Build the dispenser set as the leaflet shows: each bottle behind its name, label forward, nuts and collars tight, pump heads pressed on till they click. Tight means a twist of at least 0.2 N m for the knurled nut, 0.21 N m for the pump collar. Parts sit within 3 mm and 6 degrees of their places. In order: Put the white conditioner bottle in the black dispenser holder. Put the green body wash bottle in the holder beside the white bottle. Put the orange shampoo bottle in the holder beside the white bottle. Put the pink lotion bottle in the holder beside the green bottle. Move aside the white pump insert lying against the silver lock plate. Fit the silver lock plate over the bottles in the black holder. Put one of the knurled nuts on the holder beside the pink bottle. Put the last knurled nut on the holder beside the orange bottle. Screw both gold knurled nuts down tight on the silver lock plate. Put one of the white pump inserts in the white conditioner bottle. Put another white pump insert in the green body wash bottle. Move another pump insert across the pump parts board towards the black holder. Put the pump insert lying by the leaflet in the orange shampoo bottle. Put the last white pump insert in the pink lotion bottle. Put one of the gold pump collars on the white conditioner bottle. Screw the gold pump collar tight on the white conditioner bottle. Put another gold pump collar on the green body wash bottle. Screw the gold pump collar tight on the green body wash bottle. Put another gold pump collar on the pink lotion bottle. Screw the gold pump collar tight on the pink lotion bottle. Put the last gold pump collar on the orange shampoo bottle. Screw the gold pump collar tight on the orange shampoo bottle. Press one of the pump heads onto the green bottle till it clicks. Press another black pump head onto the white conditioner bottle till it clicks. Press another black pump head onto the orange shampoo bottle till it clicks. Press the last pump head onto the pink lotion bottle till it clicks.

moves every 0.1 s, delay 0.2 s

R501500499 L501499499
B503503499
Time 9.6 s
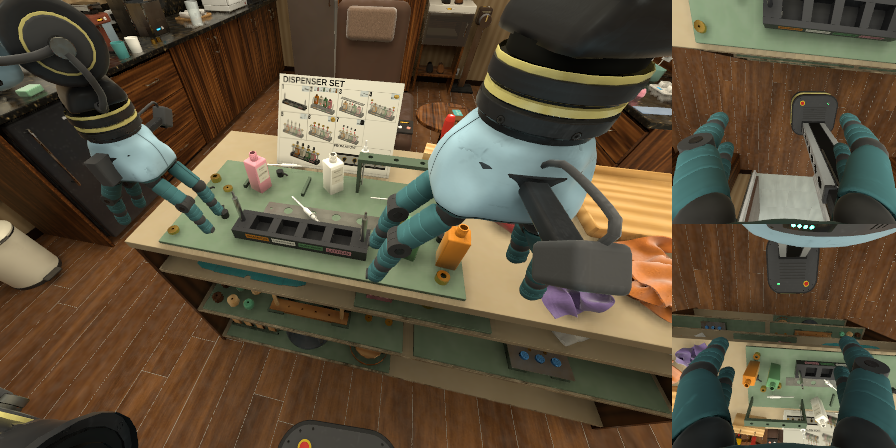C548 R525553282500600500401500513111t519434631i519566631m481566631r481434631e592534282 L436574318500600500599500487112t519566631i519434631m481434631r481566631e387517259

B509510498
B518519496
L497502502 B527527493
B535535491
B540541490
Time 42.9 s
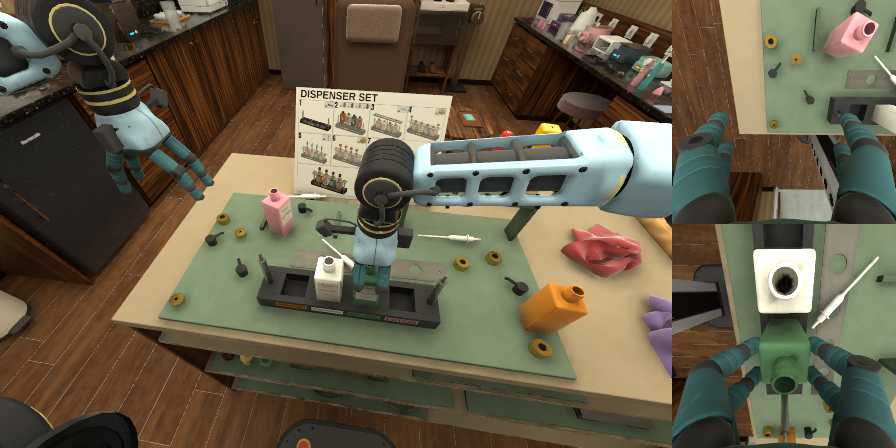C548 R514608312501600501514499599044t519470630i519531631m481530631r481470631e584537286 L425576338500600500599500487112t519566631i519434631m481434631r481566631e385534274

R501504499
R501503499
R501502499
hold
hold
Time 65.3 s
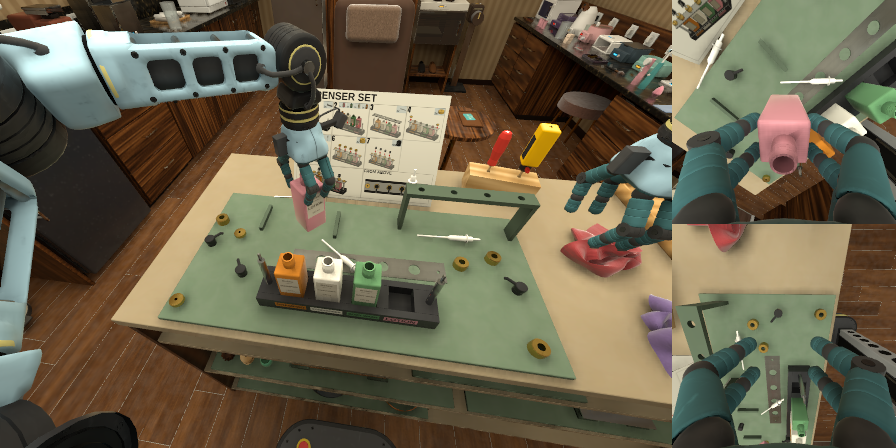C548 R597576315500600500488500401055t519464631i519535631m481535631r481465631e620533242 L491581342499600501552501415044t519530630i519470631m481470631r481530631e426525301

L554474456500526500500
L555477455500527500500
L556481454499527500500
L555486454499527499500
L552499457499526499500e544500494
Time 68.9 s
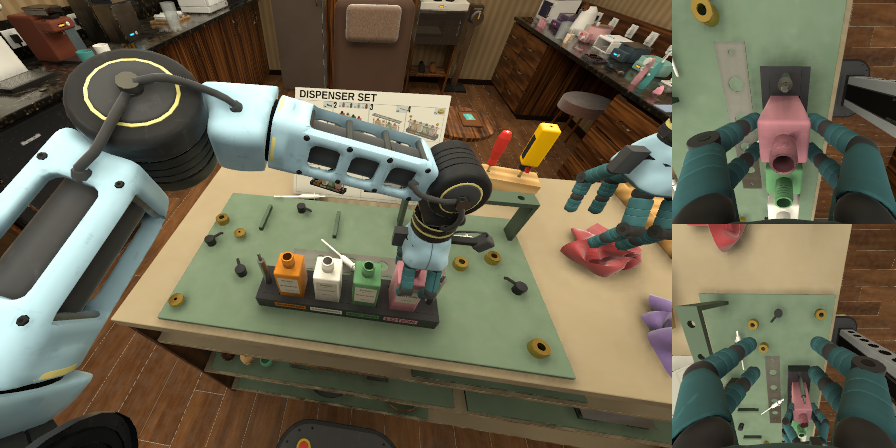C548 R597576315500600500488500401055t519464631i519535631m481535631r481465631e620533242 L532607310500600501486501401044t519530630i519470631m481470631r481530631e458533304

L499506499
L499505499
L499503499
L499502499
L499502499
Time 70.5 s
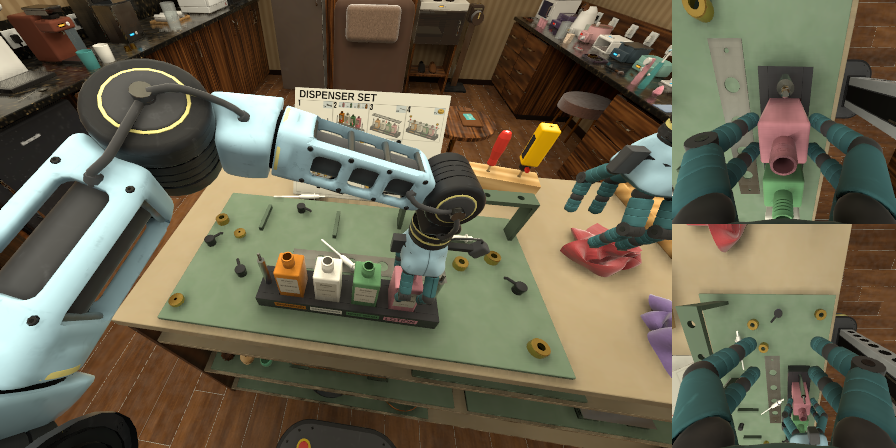C548 R597576315500600500488500401055t519464631i519535631m481535631r481465631e620533242 L532610310500600501487501401054t519535630i519465631m481465631r481535631e459534304

Lt500501500i500499500
hold
L499493499m500499500
L499480499
L498462500500499500500
L498445501500497500500
L495441509501488500500e495476491
L491448522501475501500e496478491
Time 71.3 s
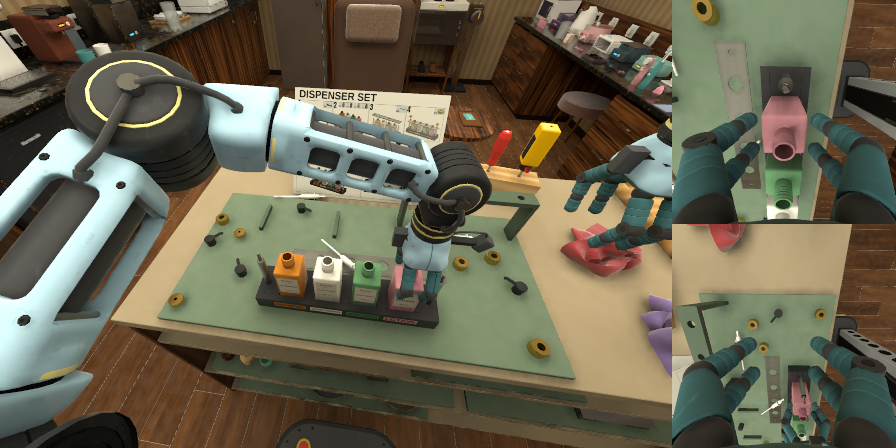C548 R597576315499600500488500401055t519464631i519535631m481535631r481465631e620533242 L532602310500600501488501401055t519536630i519465631m481464631r481536631e457530303

L487465535501462501500e497485493
L484483543501455501500
L483497545502452500500
L482506542503452500500
L482512536504451500500
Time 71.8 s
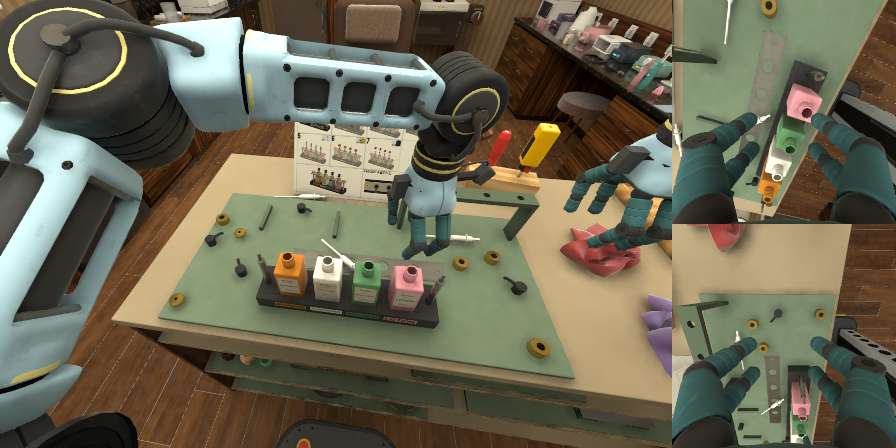C548 R597576315500600500488500401055t519464631i519535631m481535631r481465631e620533242 L528586322498600502532502405055t519536630i519464631m481464631r481536631e455525301

L481517530504451500500
L480522523504451500500
L479526518504452499500e495502502
L478530512504452499500
L477533508504452499500
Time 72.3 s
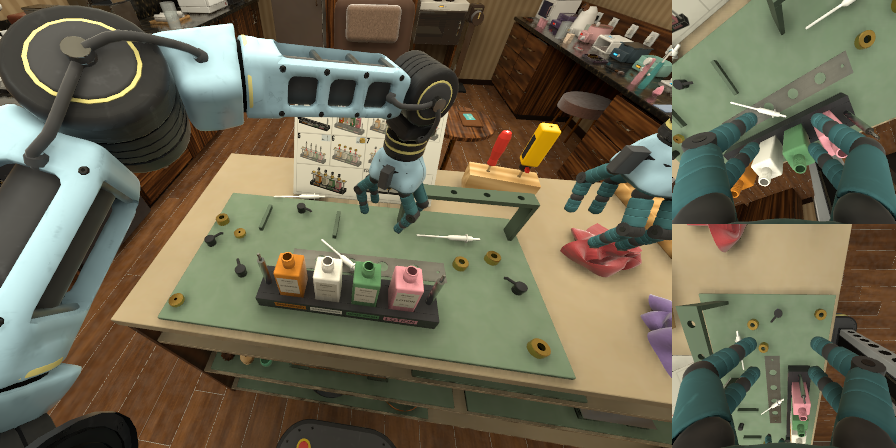C548 R597576315500600500488500401055t519464631i519535631m481535631r481465631e620533242 L521593336496600504587505451055t519536630i519464631m481464631r481536631e453526302

L477537502504451498500
L477540499504451498500
L477541496504453498500
L478541494504455498500
L481536493504461498500e495508505
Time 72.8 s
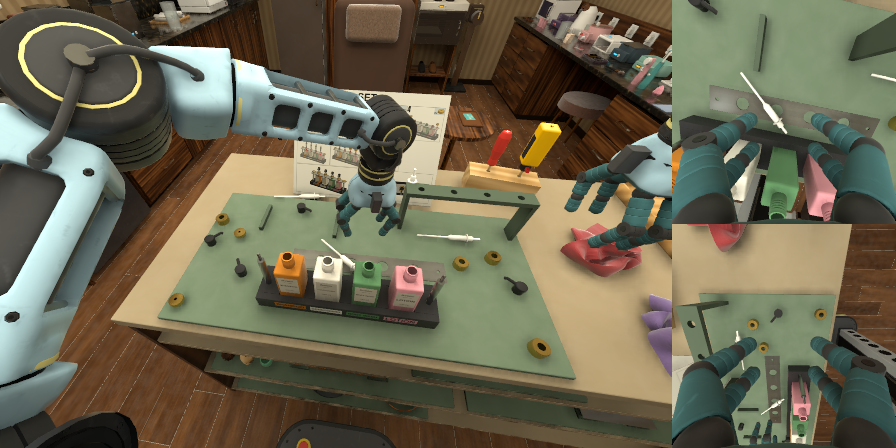C548 R597576315499600500488500401055t519464631i519535631m481535631r481465631e620533242 L511608339495600506598504521055t519536630i519464631m481464631r481536631e450527303

L484529494503469499500e494511506
L489519495502480499500e494510505
L493510497501489500500
R499499499
L499500499500499500500
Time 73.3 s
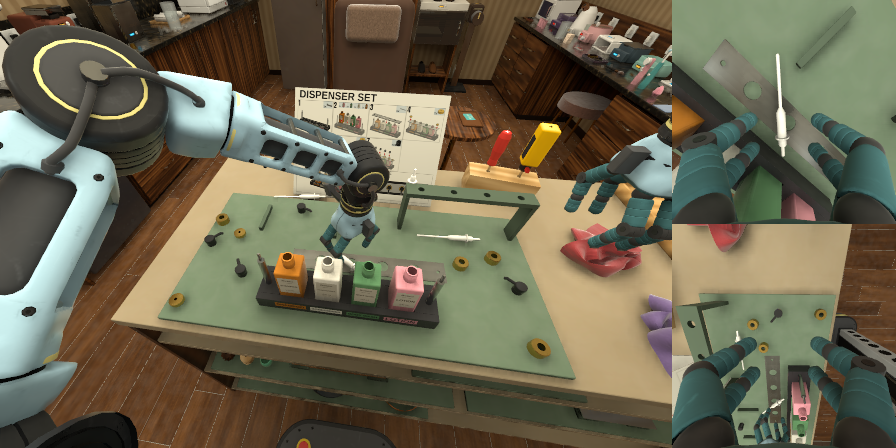C548 R597576315499600500488500401055t519464631i519535631m481535631r481465631e620533242 L505621337493599508577500564055t519536630i519464631m481464631r481536631e447530304

hold
hold
L499499499500501500500t500494500i500506500m500506500r500494500
L498501499t500488500i500512500m500512500r500488500
L497512500m500512500r500488500
L497523501501500499500t500496500i500507499m500507499r500493499e498520508
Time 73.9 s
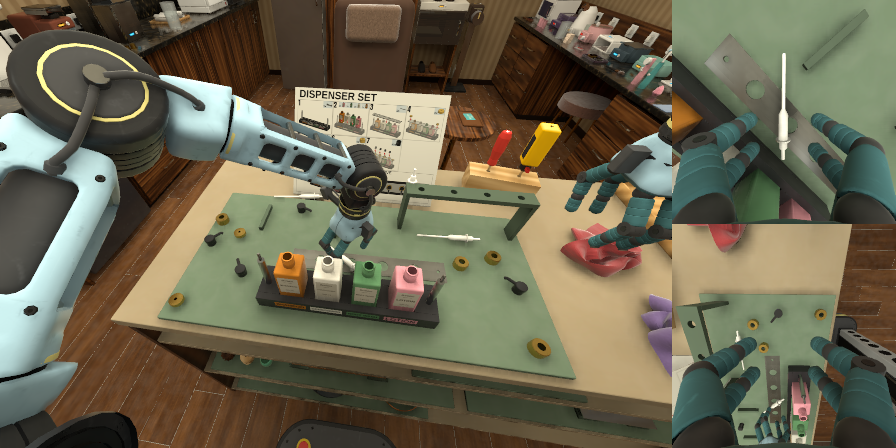C548 R597576315500600500488500401055t519464631i519535631m481535631r481465631e620533242 L505622337493599508576500565049t519532631i519467631m481467631r481533631e447530305

L497529501t500497500i500504500m500503500r500497500e498524509
L497527501t500496500i500507499m500506499r500494499
L497518500t500490498i500515496m500515496r500485496
Lt500498500i500504500m500503500r500497500
Lt500503501i500495502m500496502r500504502
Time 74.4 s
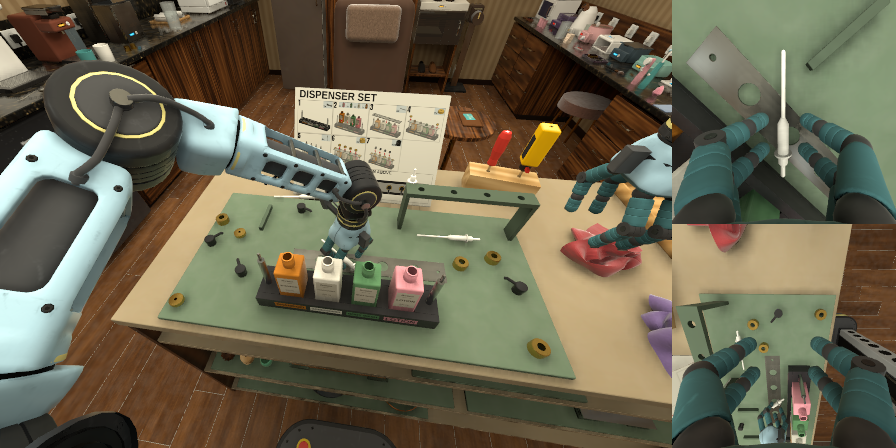C548 R597576315500600500488500401055t519464631i519535631m481535631r481465631e620533242 L504631338493599508576500565027t519522630i519479630m481478630r481522630e447537307

L499500499i500492502
Lm500495501r500505501
hold
Lt500495500i500505500m500504500r500495500
L499500499500499500500i500504500r500495500
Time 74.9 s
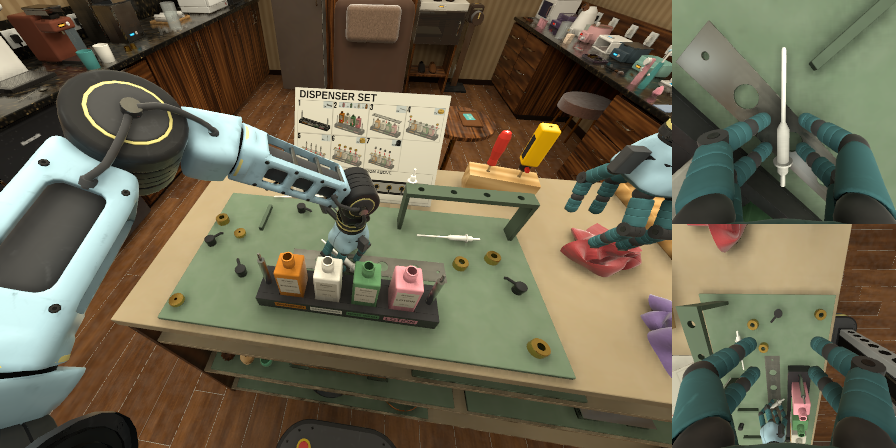C548 R597576315500600500488500401055t519464631i519535631m481535631r481465631e620533242 L504633338494599508576499565029t519523631i519478631m481478631r481522631e447538307

Lt500495500i500505500
Lt500495500i500504500m500505500r500495500
L499500500t500495500i500504500m500505500r500495500
L499500500500501500500t500495500i500504500m500505500
Lt500495500i500504500m500502500r500495500
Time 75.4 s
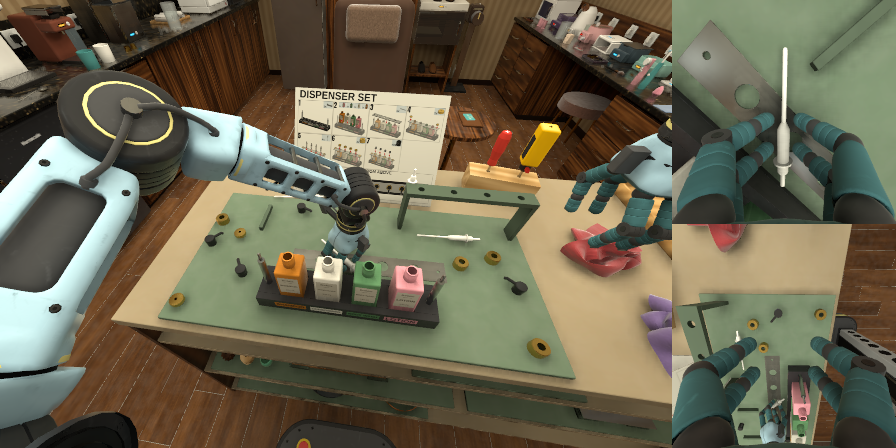C548 R597576315500600500488500401055t519464631i519535631m481535631r481465631e620533242 L504632338493599508576500566017t519516631i519483631m481482631r481516631e447538307

Lt500495500i500504500m500499500r500495500
Lt500495500i500504500r500495500
Lt500495500i500504500r500501500
Lt500495500i500504500
Li500504500
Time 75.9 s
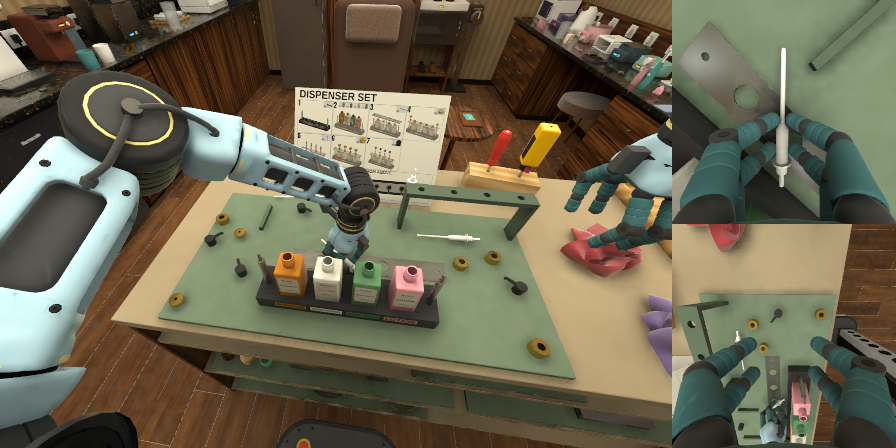C548 R597576315500600500488500401055t519464631i519535631m481535631r481465631e620533242 L504632338493599508576500565003t519508631i519489631m481483631r481511631e447538307

Li500505500
L499500499500501500500i500501500m500501500r500498500
Lt500494497i500507496m500509497r500490496
L499494499500504500500i500507496m500508497
L499482499500510500500i500508497m500508498
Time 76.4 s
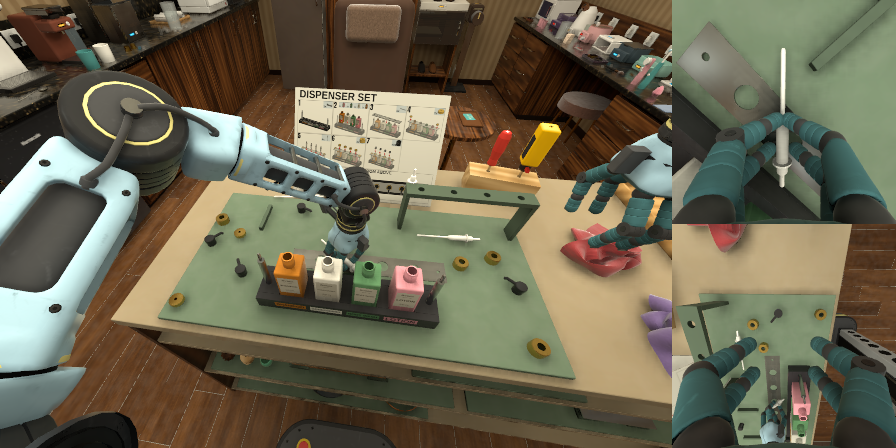C548 R597576315500600500488500401055t519464631i519535631m481535631r481465631e620533242 L504633338493599508576500565000t519505631i519492631m481484631r481512631e447538307

L497469500499520499500t500495498i500508497m500509497r500491497
L493460502498531499500t500494497i500509496m500510496r500490496
L487461506497540499500t500493497i500511495m500511496r500489496
L480473511498546499500i500512494m500512495r500487494
L472488516498548499500t500492496i500513494m500514495r500486494
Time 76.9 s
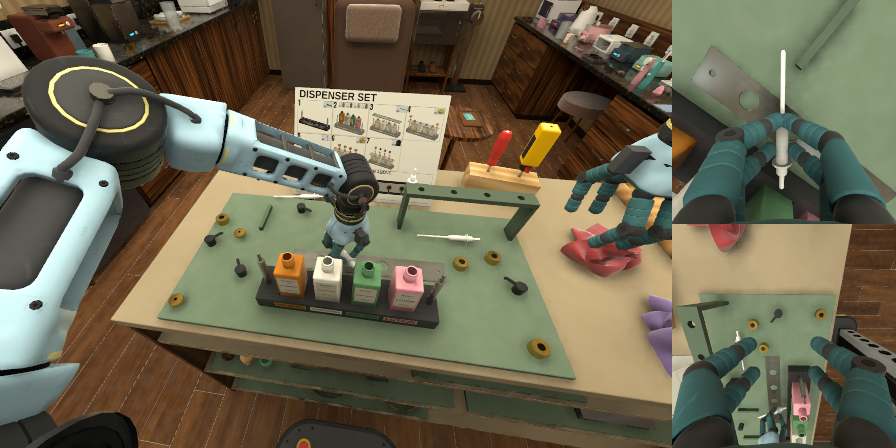C548 R597576315499600500488500401055t519464631i519535631m481535631r481465631e620533242 L503622338496600508590500543000t519502630i519493631m481485631r481511631e440533306

L467500519499548499500t500491495i500515493m500515494r500485493
L463507522500548499500t500490494i500516491m500516493r500484492
L461511522500548498500t500490495i500516491m500517493r500483492e469517499
L460513523501548498500t500489494i500518490m500518492r500482491e471518498
L459514523502548498500t500488493i500519489m500520491r500480490e473518497
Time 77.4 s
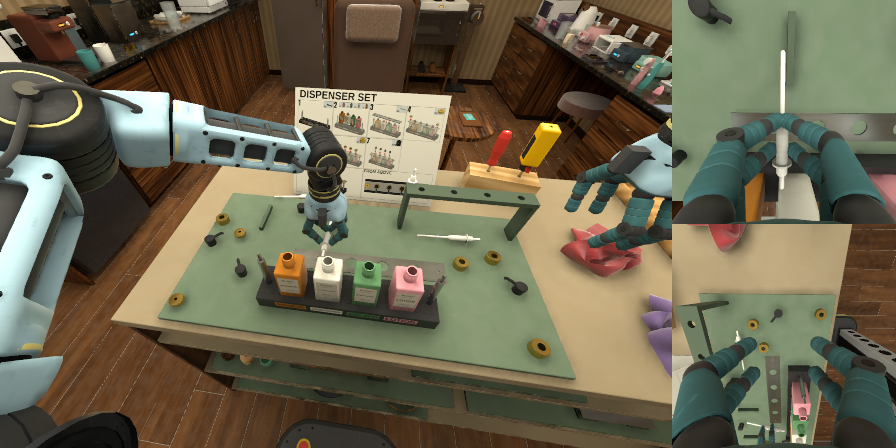C548 R597576315499600500488500401055t519464631i519535631m481535631r481465631e620533242 L491619346503600506597499474000t519502630i519493631m481485630r481510630e426538306

L460514523503546498500t500487493i500521488m500521490r500479489
L463514521503544498500t500486492i500522487m500522489r500478488
L468512518503538498500t500485492i500523487m500523489r500477488
L474509514503530499500i500524486m500524488r500476487
L482505509503521499500t500484491i500526485m500525487r500475486
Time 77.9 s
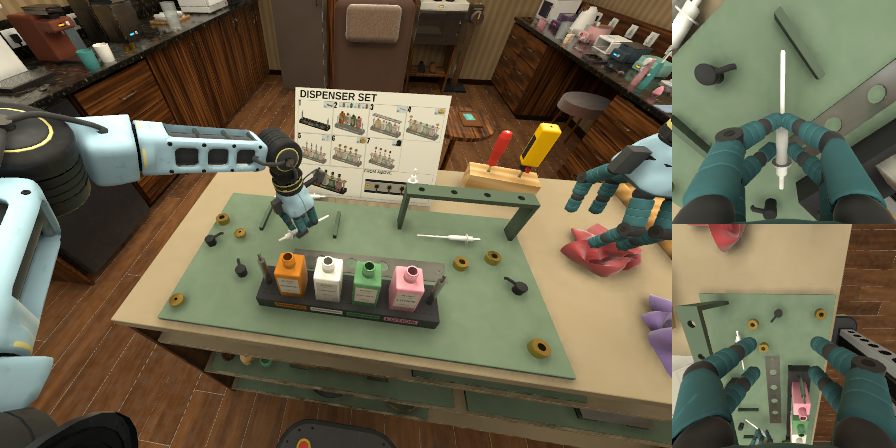C548 R597576315499600500488500401055t519464631i519535631m481535631r481465631e620533242 L474626357511599504554497416000t519503630i519492631m481486630r481510630e415546304

L490503504
L496501501501505500500
Lt500488494i500520490m500519492r500481491
Lt500493497i500512494m500511496r500489495
Lt500492496i500514493m500513495r500487494
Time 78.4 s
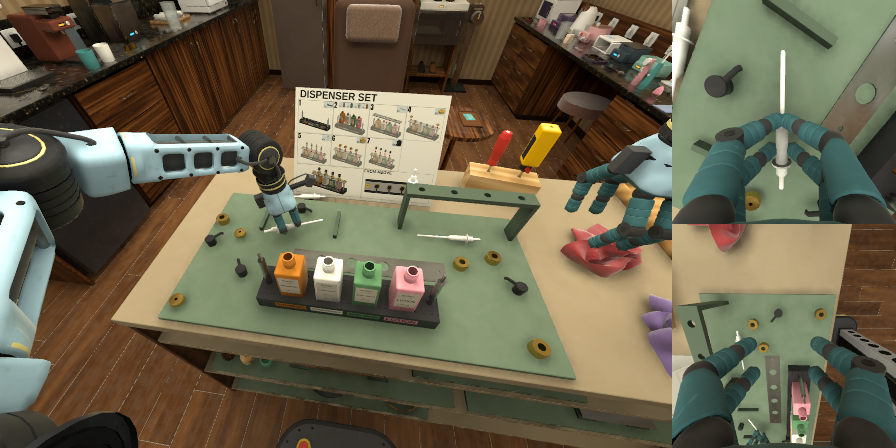C548 R597576315500600500488500401055t519464631i519535631m481535631r481465631e620533242 L469627359512599504538499407000t519503630i519492631m481486630r481510630e413548304

Lt500489495i500517491m500517493r500483492
L500501498t500487493i500520489m500520491r500481490
L500503497501500499500t500486492i500523487m500522489r500478488
L500505497t500488493i500520489m500521490r500480489
L500506498t500490495i500516492m500517493r500483492
L500506499t500488493i500519489m500519491r500481490
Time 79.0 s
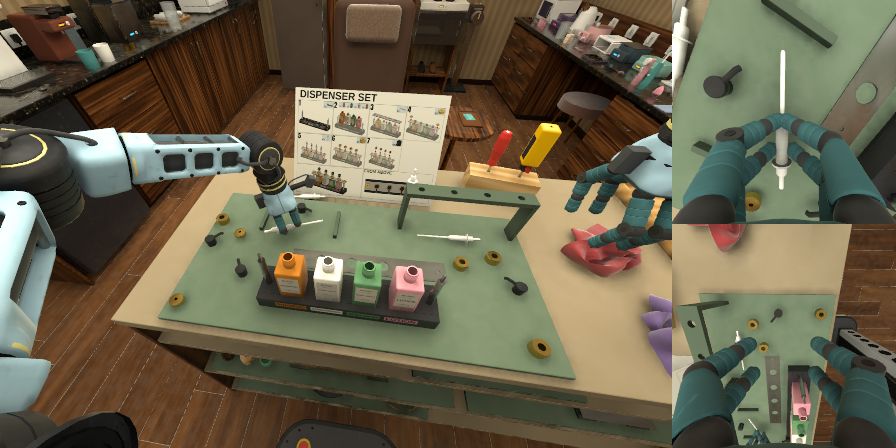C548 R597576315500600500488500401055t519464631i519535631m481535631r481465631e620533242 L469628359513599504537499407000t519502630i519493630m481486631r481510630e412548304

L500506499t500487492i500522487m500522489r500478488
L499506499t500487493i500521488m500520490r500480489
L499506499t500490495i500518491m500517493r500483492
L499505499t500488494i500520489m500519491r500481490
L499504499t500486492i500523487m500522489r500478488
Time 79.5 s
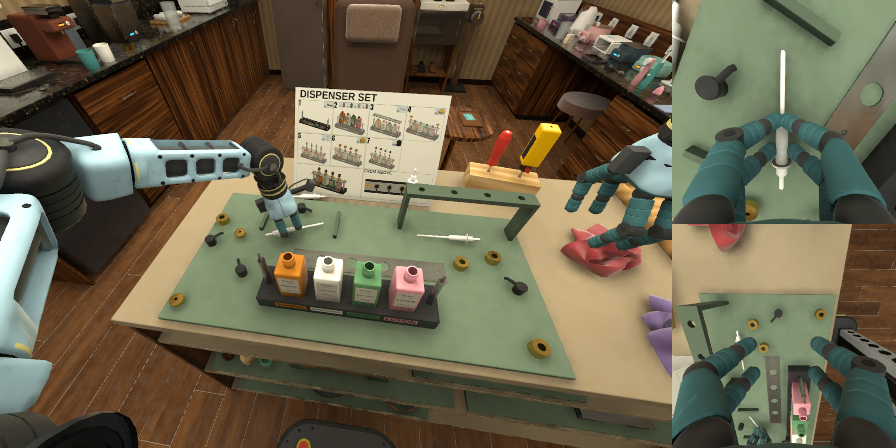C548 R597576315500600500488500401055t519464631i519535631m481535631r481465631e620533242 L469631359513599505537499407000t519502630i519492631m481486630r481510630e413550304

L500503499t500485491i500525485m500524487r500476486
L500502499t500484491i500526484m500525487r500475486
L500502499t500487493i500522487m500523489r500477488
L499501499t500490495i500518490m500518492r500482491
hold
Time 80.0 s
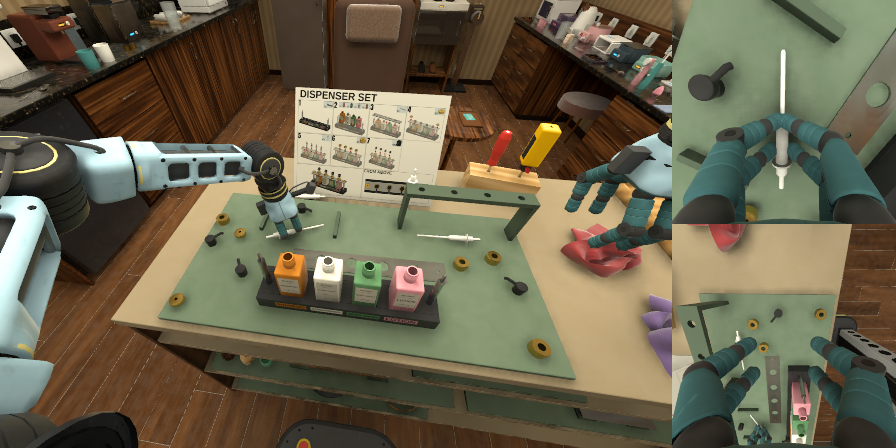C548 R597576315500600500488500401055t519464631i519535631m481535631r481465631e620533242 L469633359513599505537500407000t519501629i519493631m481486630r481510630e413550304

Li500519490
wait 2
L500499499500499500500t500492495i500518491m500516493r500484492
Lt500501498i500507495m500509496r500493496
L500498499500499500500t500513501i500494499m500499500r500505500
Lt500518502i500487501m500494501r500509501
L499499499m500494501r500509501
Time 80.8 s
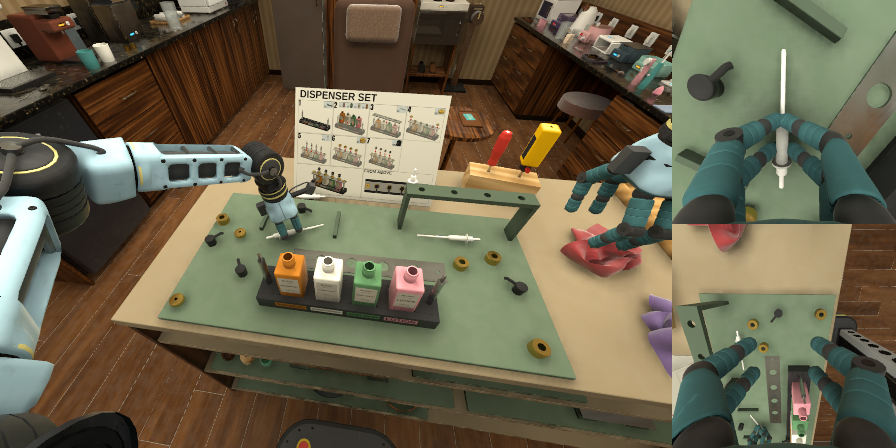C548 R597576315500600500488500401055t519464631i519535631m481535631r481465631e620533242 L470633359513599505538499408000t519504629i519493630m481486630r481511631e413550304

Li500492501
Lm500498500r500503500
hold
hold
L504489496500496500500t500506500i500494500m500494500r500506500
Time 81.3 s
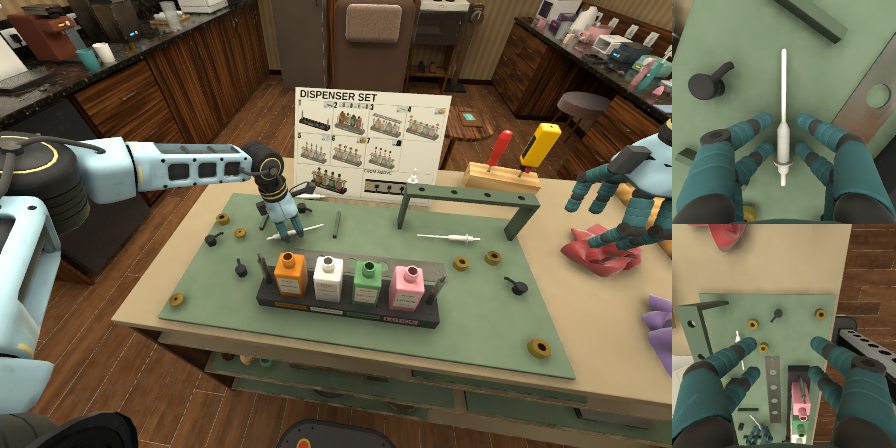C548 R597576315500600500488500401055t519464631i519535631m481535631r481465631e620533242 L469633359513599505538499408024t519520631i519480631m481480631r481520631e413550304

L511478493499492501500t500518500i500482500m500482500r500517500
L526468488498483501500t500516500e513479502
L540466483497474502500
L554471478497467502500m500495500
L562479476497462502500i500498500
L566491475498460502500
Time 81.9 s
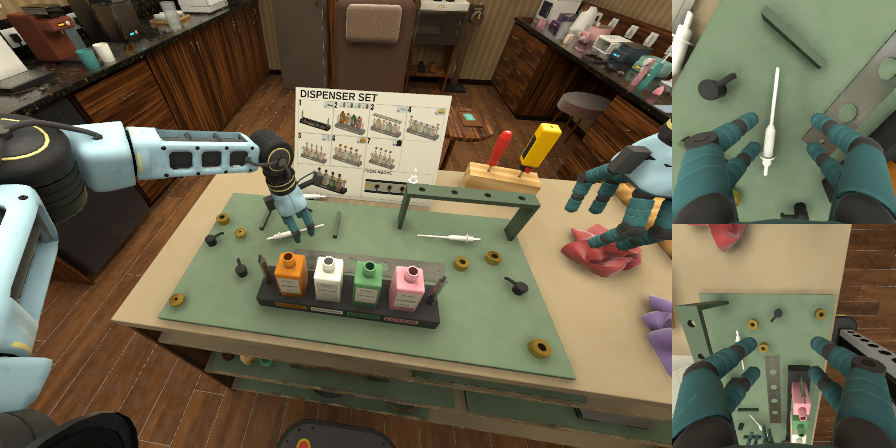C548 R597576315500600500488500401055t519464631i519535631m481535631r481465631e620533242 L479623355510599505558498418057t519537631i519464631m481463631r481536631e420542305

L566501474498459502500
L562509475499461502500e560498504
L557514477499464501500e558503501
L547514481500471501500
L535512485501478500500
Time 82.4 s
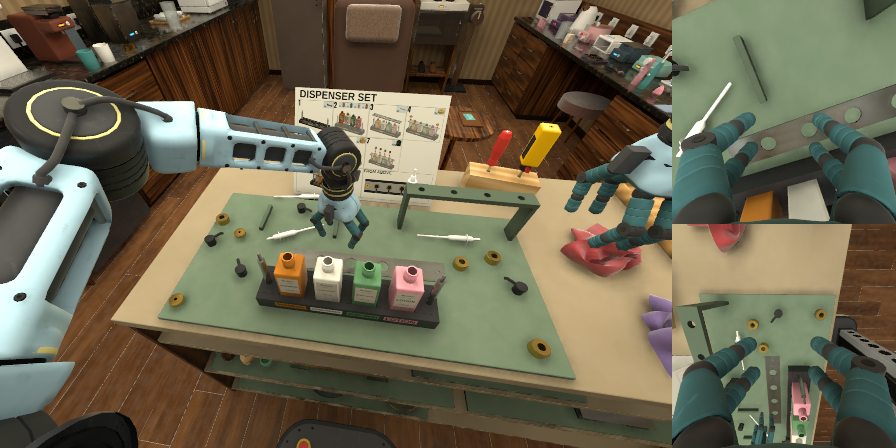C548 R597576315500600500488500401055t519464631i519535631m481535631r481465631e620533242 L506621345503600506593499463059t519537631i519463631m481462631r481537631e443540308

L520508491501487500500
hold
L501501498500498499500
hold
hold
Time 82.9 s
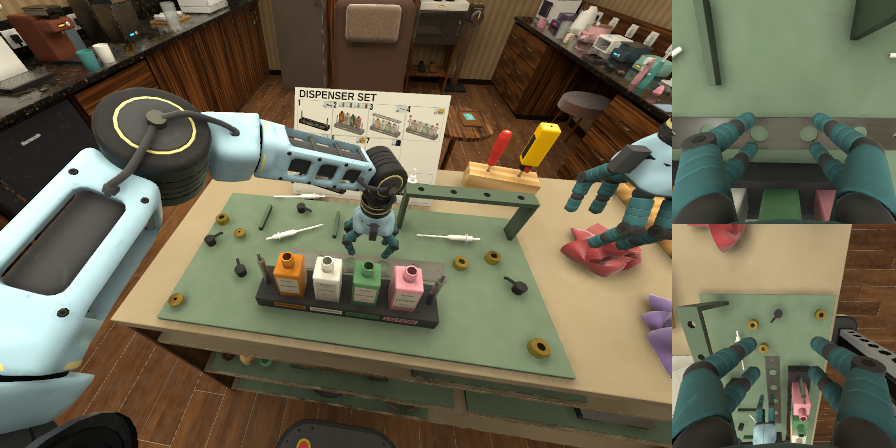C548 R597576315500600500488500401055t519464631i519535631m481535631r481465631e620533242 L518625341500600507599501488059t519537631i519463631m481462631r481537631e453541307

hold
L499508500
L499516501
L499520500
L499518500
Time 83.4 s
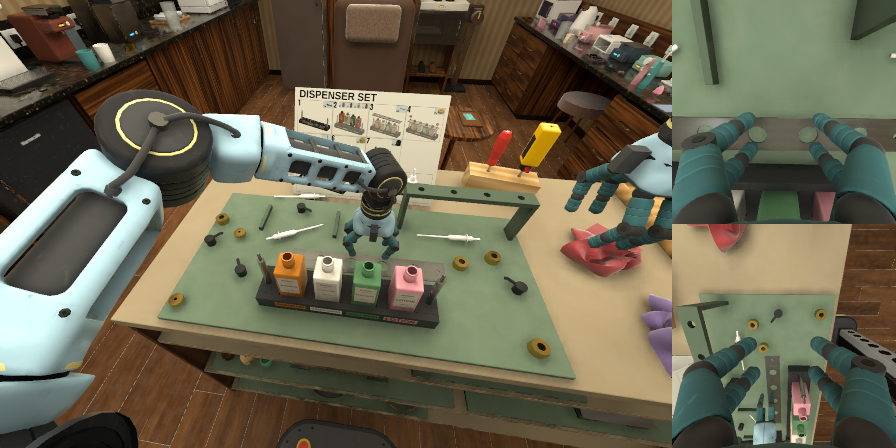C548 R597576315499600500488500401055t519464631i519535631m481535631r481465631e620533242 L518627341501600507599500488059t519537631i519463631m481462631r481537631e453543308

L499512499
hold
hold
hold
hold
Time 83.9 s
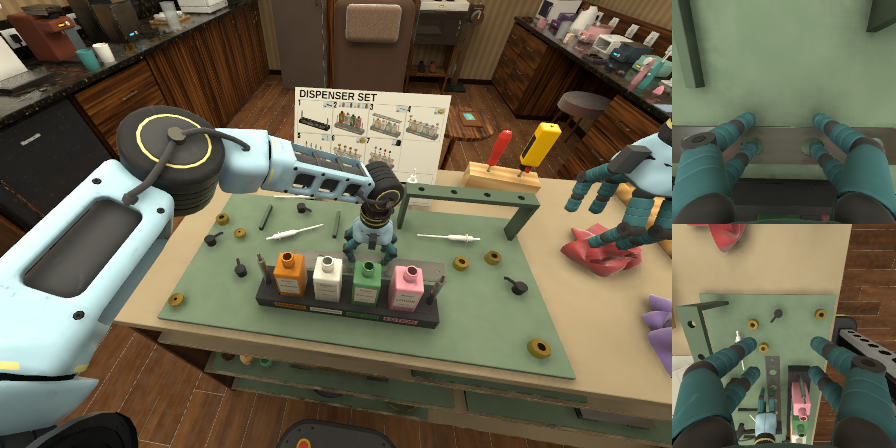C548 R597576315500600500488500401055t519464631i519535631m481535631r481465631e620533242 L518633341501600507599500488059t519537631i519463631m481462631r481537631e454546308

L498500499
L498501499
L499502499
L499502499
L499502499
L499502499
L499502499
L499499499
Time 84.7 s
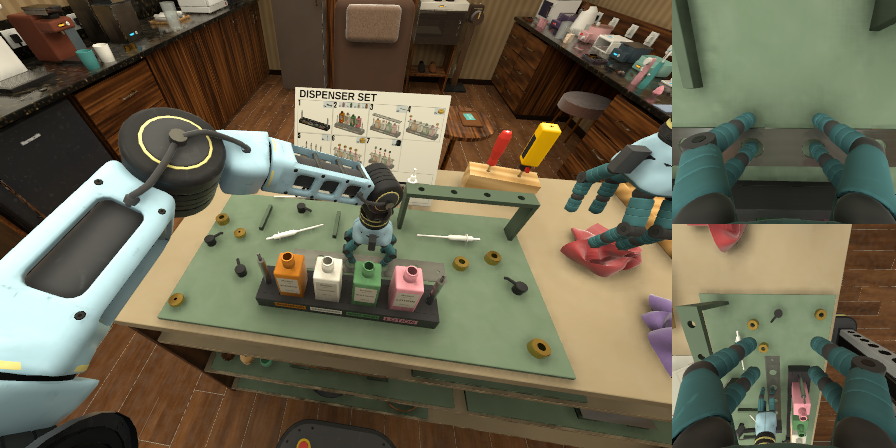C548 R597576315500600500488500401055t519464631i519535631m481535631r481465631e620533242 L518633341501600507599500488059t519537631i519463631m481462631r481537631e454546308

Lr500501500
hold
hold
hold
hold
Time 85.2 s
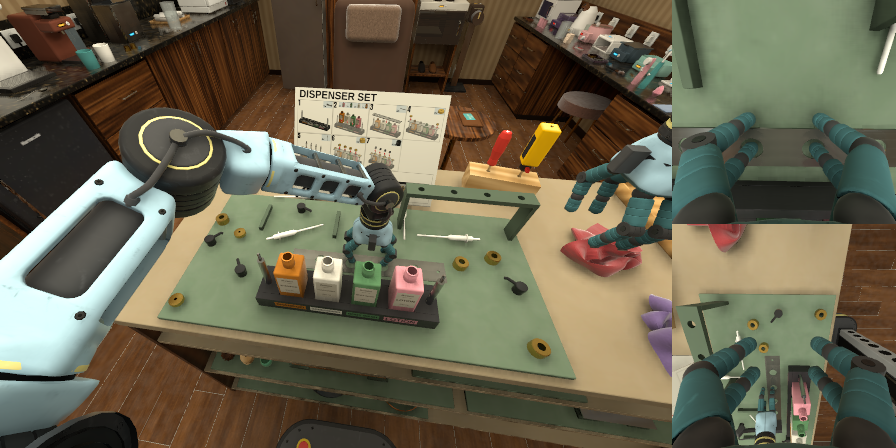C548 R597576315500600500488500401055t519464631i519535631m481535631r481465631e620533242 L518633341501600506599500488059t519537631i519463631m481462631r481537631e454546308

L499500502
L499500505
L500500507
L500500507
L500499508
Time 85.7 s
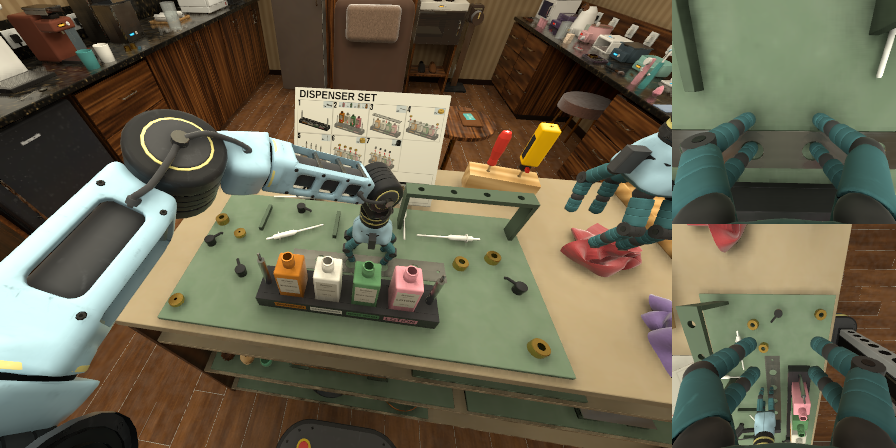C548 R597576315500600500488500401055t519464631i519535631m481535631r481465631e620533242 L518633342501600506599500488059t519537631i519463631m481462631r481538631e455547308

L500499507
L500498505
L499496500
L499491498
L498487498m500501499
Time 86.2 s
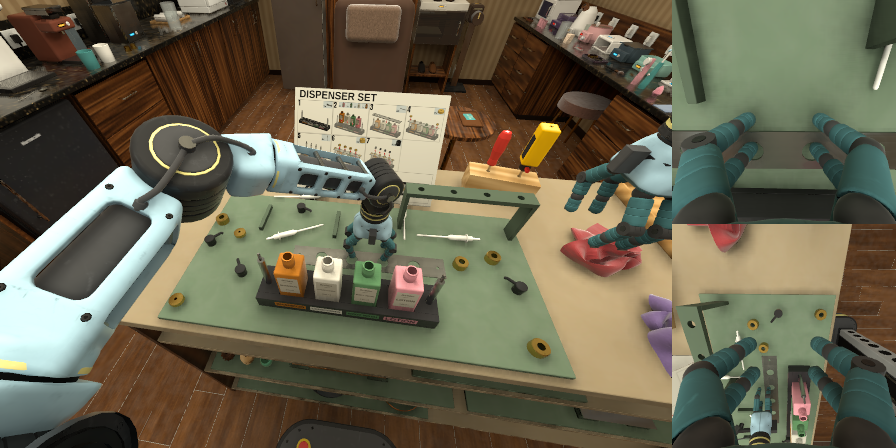C548 R597576315500600500488500401055t519464631i519535631m481535631r481465631e620533242 L519633345501600506599500488059t519537631i519463631m481462631r481538631e455548308

L499489498
hold
Lm500499500
L499499499
hold
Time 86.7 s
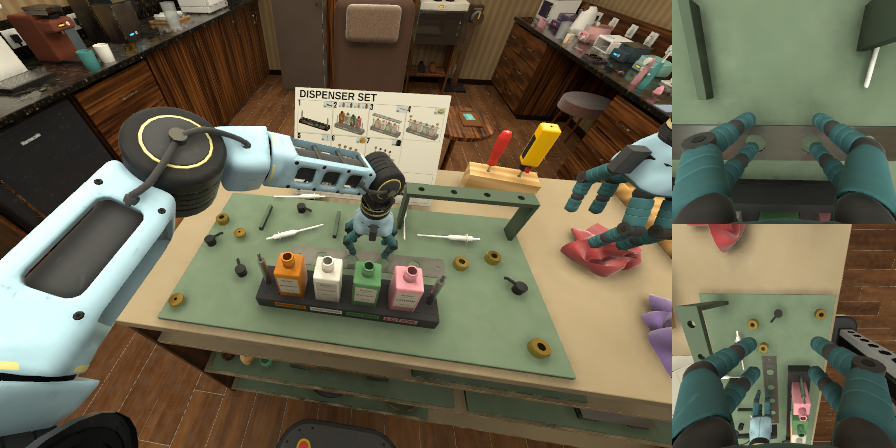C548 R597576315499600500488500401055t519464631i519535631m481535631r481465631e620533242 L519630344501600507599500488059t519537631i519463631m481463631r481538631e455546308

hold
L498498498500493499500t500504500i500496500m500496500r500504500
L498497497499484499500
L498495496499472499500
L498494494498464498500
L498493493498458498500t500501500
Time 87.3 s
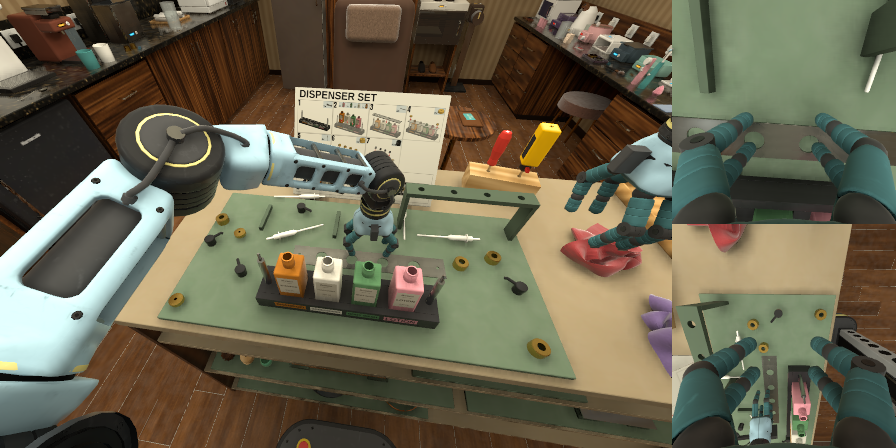C548 R597576315500600500488500401055t519464631i519535631m481535631r481465631e620533242 L518629344501600506600499504065t519541631i519459631m481459631r481541631e454545308

L498492493498455498500
L498492493498453498500
L498492493498453499500e503491497
L498492493497453499500e505489496
L498492493498453499500
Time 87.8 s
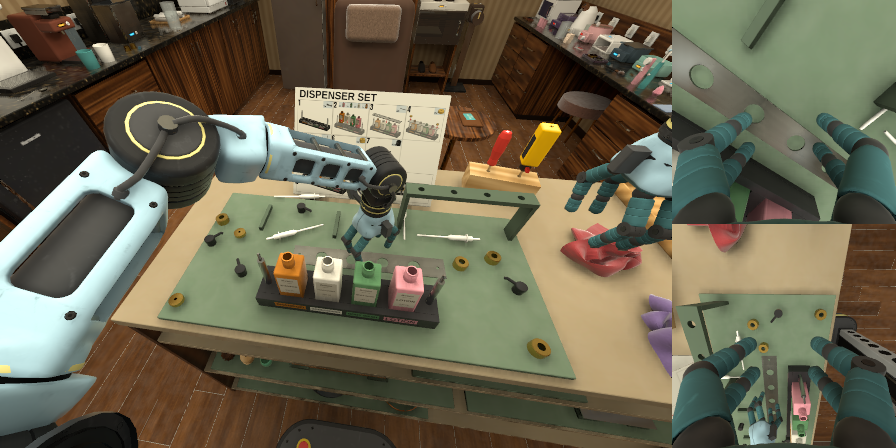C548 R597576315500600500488500401055t519464631i519535631m481535631r481465631e620533242 L518626341500600504577497564067t519542631i519459631m481459631r481541631e454541307

L498492493498456499500
L498493494498460500500
L498494495498468500500
L498496496499476500500
L499497497499486500500
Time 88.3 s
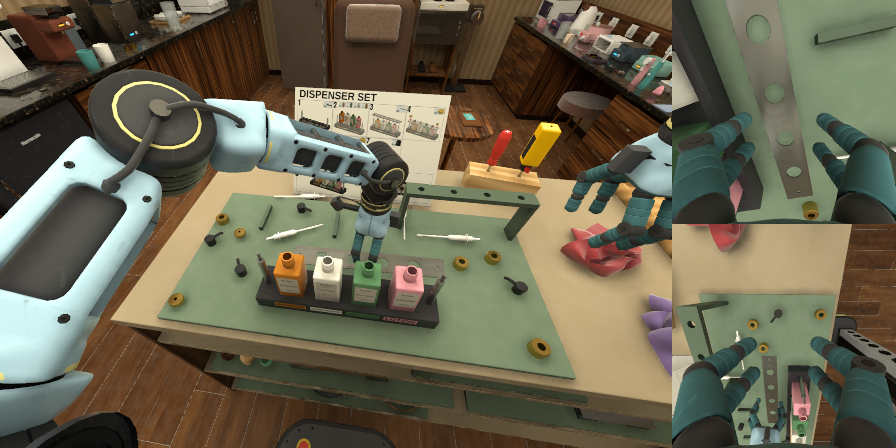C548 R597576315500600500488500401055t519464631i519535631m481535631r481465631e620533242 L518623339500600501524499597067t519542631i519459631m481459631r481541631e456536306

hold
L499499499500498500500
hold
hold
hold
L498512499
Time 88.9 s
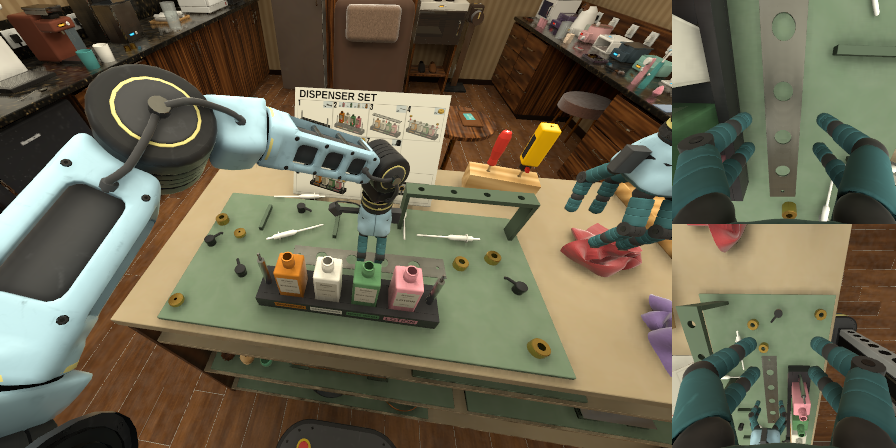C548 R597576315500600500488500401055t519464631i519535631m481535631r481465631e620533242 L518623338500600500512500599067t519542631i519459631m481459631r481541631e456536305

L498523499
L498529498
L498527498500500499500
L498517498
L498508499
hold
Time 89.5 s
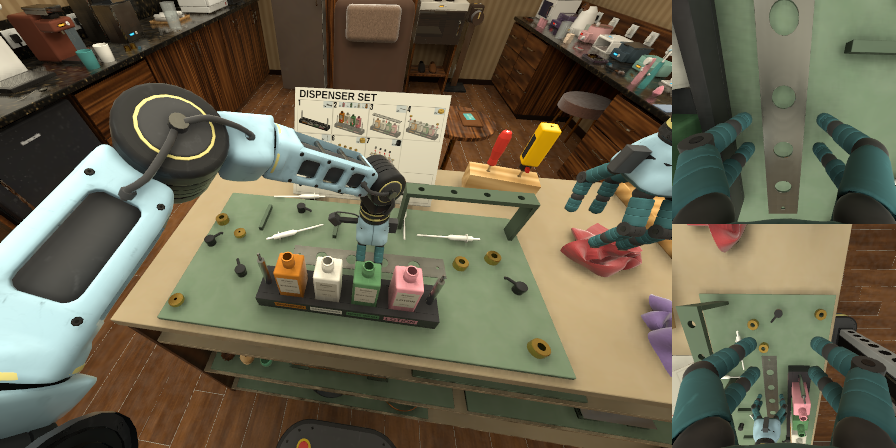C548 R597576315500600500488500401055t519464631i519535631m481535631r481465631e620533242 L517632338500600500512500599067t519542631i519459631m481459631r481541631e457541306

L499500499500500500500
hold
hold
L499500499
L499501499
L499502499
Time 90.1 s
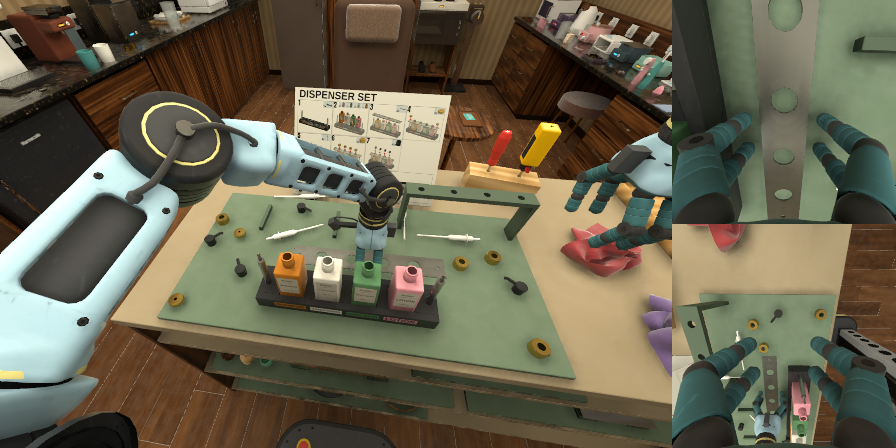C548 R597576315499600500488500401055t519464631i519535631m481535631r481465631e620533242 L517633338500600500512500599067t519542631i519459631m481459631r481541631e457542306

L499502499
L499502499
L499502499
L499499499
hold
Li500499500
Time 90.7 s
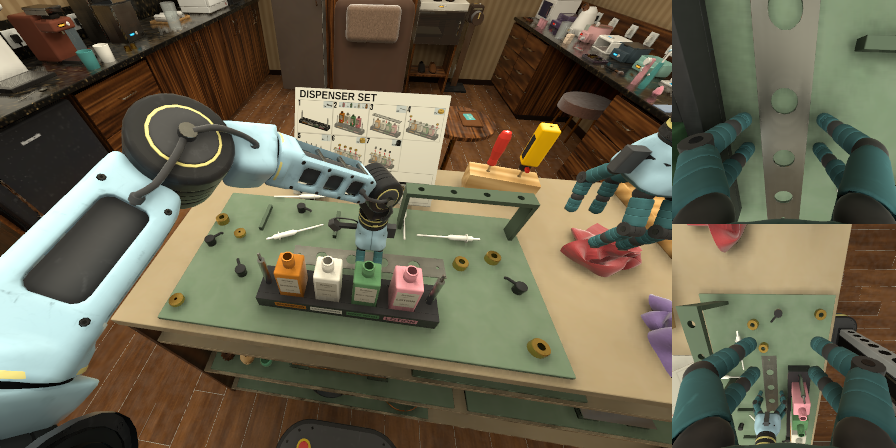C548 R597576315500600500488500401055t519464631i519535631m481535631r481465631e620533242 L517634338500600500512500599067t519542631i519459631m481459631r481541631e457542307

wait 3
Lt500499500i500501500m500502500r500499500
Lt500495500i500505500m500506500r500495500
hold
Lt500495500i500505500m500505500r500495500
Lt500495500i500505500m500505500r500495500
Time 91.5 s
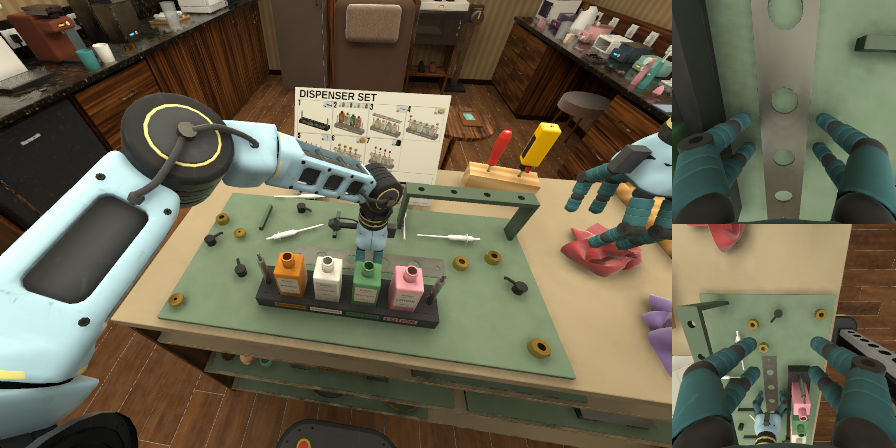C548 R597576315500600500488500401055t519464631i519535631m481535631r481465631e620533242 L517634338500600500512500599060t519538631i519461631m481463631r481538631e457542306

Lt500495500i500505500m500505500r500495500
Lt500495500i500505500m500505500r500495500
L499500500t500495500i500505500m500505500r500495500
L499501499t500495500i500505500m500505500r500495500
Lt500499500i500505500m500500501r500495500
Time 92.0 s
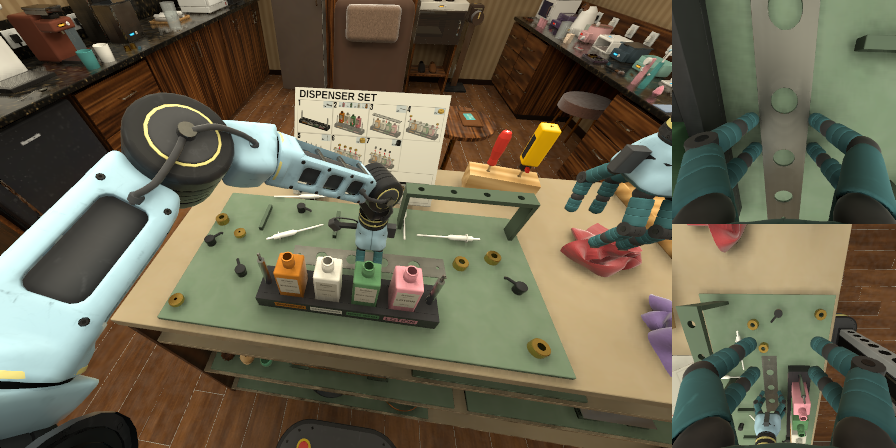C548 R597576315500600500488500401055t519464631i519535631m481535631r481465631e620533242 L517634338500600500512500599048t519532631i519467631m481469631r481533631e457542306

L499502499t500501500i500500499m500499500r500495500
Lt500495499i500506499m500506499r500493499
L498501499t500493499i500509498m500510498r500491498
hold
Lt500494499i500510498m500510498r500491498
Lt500494499i500509499m500510498r500491498
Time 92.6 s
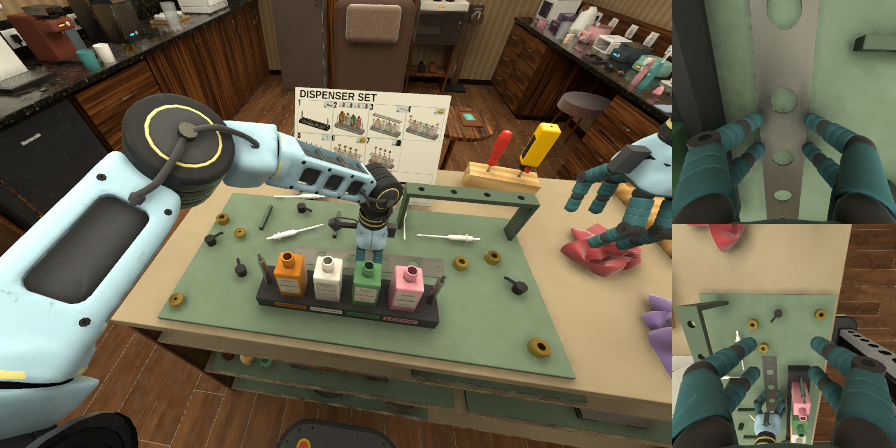C548 R597576315500600500488500401055t519464631i519535631m481535631r481465631e620533242 L517634338500600500512500599036t519526630i519474630m481474630r481525630e457542307

L499501499t500493499i500511498m500511498r500489498
Lt500492498i500512497m500513497r500488497
Lt500491498i500513497m500514497r500487497
Li500515496m500515496r500485496
Lt500490497i500516495m500517495r500484495
Lt500489497i500517495m500518495r500483495
Lt500488496i500519494m500519494r500481494
L499498499t500487496i500520494m500521493r500480493
L499490499t500486496i500521493m500522493r500479493
L499480499t500485495i500523492m500523492r500478492
L498466499
L498455498
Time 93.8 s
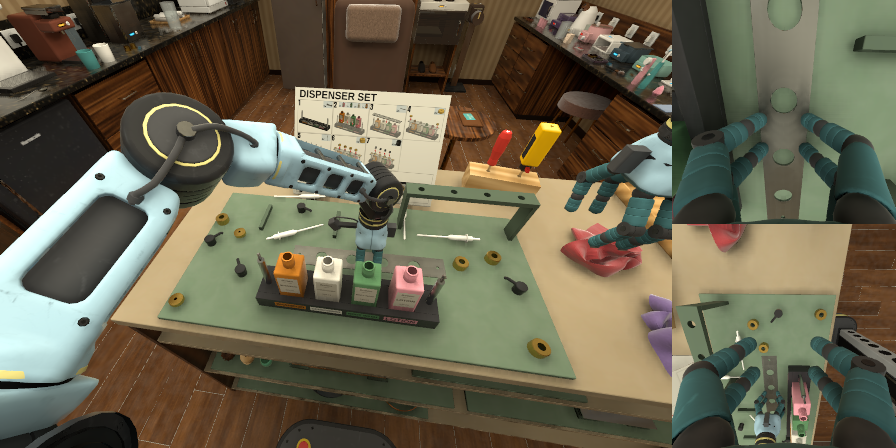C548 R597576315499600500488500401055t519464631i519535631m481535631r481465631e620532242 L517631338500600500512500599034t519525630i519475630m481475631r481525631e457540306

L498449497
L497447496
L495448492
L492449487
L489452480
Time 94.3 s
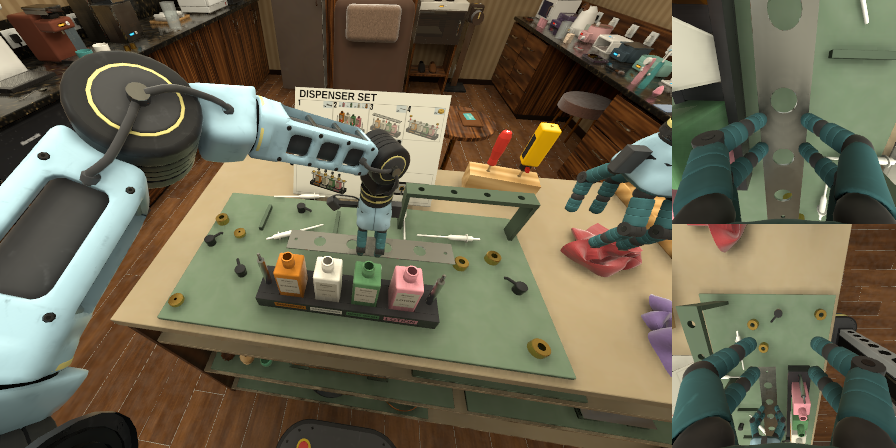C548 R597576315499600500488500401055t519464631i519535631m481535631r481465631e620533242 L517614337500600500512500599034t519525630i519475630m481475631r481525631e452530304

L486457474
L481466467500501500500
L479475462e475475485
L477488460e476479486
L478498461499501501500
